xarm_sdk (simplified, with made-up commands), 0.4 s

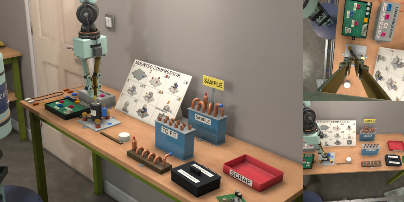R 509 59 850, 1 0 -100, 72 69 1, 12. Base. Camera 815 -1655 1458, -3 93 -35, 100 3 0
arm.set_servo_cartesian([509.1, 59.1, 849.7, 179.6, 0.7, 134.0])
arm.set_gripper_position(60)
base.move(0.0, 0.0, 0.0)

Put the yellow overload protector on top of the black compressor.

arm.set_servo_cartesian([508.1, 60.0, 845.7, 179.9, 0.1, 134.1])
arm.set_gripper_position(52)
base.move(0.1, -0.1, 0.0)
